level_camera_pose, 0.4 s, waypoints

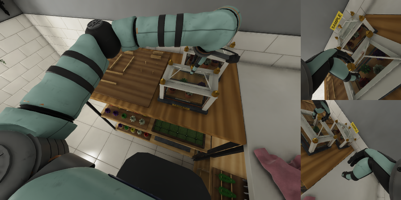R 400 208 150, 0 100 0, 13 0 99, 29, tips 13 19 105, 18 60 105, 3 60 106. L 162 304 355, -19 98 -2, -34 -8 -94, 36, tips 12 -15 105, 19 -63 106, 5 -63 105. Base. Head 20 47. Camera 494, -5 83 55, 100 6 0
R600552287500600500513500599029t500500500i500500500m500500500 L540576339481598498466492406036t500500500i500500500m500500500 B500500500 E500500

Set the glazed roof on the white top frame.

Rt499499500 L536567339483598499465493407049t500509500i501491500m500491500 E499500
